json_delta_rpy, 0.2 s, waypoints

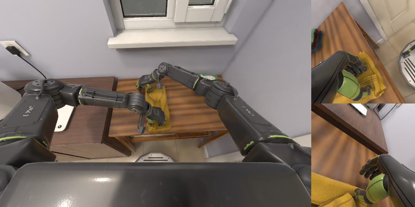R 550 78 38, 2 13 -99, 10 99 14, 35, tips 15 22 124, 21 72 125, 4 72 125, -13 72 122, -27 74 109. L 316 3 34, 0 15 -99, -8 98 15, 35, tips 15 -22 124, 21 -72 126, 4 -72 126, -12 -72 121, -28 -74 109. Base. Head 0 57. Camera 94 1 597, 54 0 -84, 0 -100 0

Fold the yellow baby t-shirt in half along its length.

{"right": {"position": {"x": -0.9, "y": 5.2, "z": 15.7}, "rotation": {"roll": -1.0, "pitch": 0.1, "yaw": 0.0}, "grip": 0.37, "thumb": {"thumb_x": 0.1, "thumb_y": -0.2, "thumb_z": 0.0}, "index": {"index_x": 0.0, "index_y": 0.3, "index_z": 0.0}, "middle": {"middle_x": 0.0, "middle_y": 0.1, "middle_z": 0.0}, "ring": {"ring_x": 0.0, "ring_y": 0.3, "ring_z": 0.0}, "little": {"little_x": 0.1, "little_y": 0.2, "little_z": 0.0}}, "left": {"position": {"x": -1.1, "y": 5.0, "z": 16.1}, "rotation": {"roll": -1.5, "pitch": 0.1, "yaw": 0.0}, "grip": 0.37, "thumb": {"thumb_x": 0.2, "thumb_y": 0.1, "thumb_z": 0.0}, "index": {"index_x": 0.0, "index_y": -0.3, "index_z": 0.0}, "middle": {"middle_x": 0.0, "middle_y": -0.3, "middle_z": 0.0}, "ring": {"ring_x": 0.0, "ring_y": -1.0, "ring_z": 0.0}, "little": {"little_x": 0.0, "little_y": -0.2, "little_z": 0.0}}, "base": {"forward": -0.2, "left": 0.0, "turn_left": 0.0}}
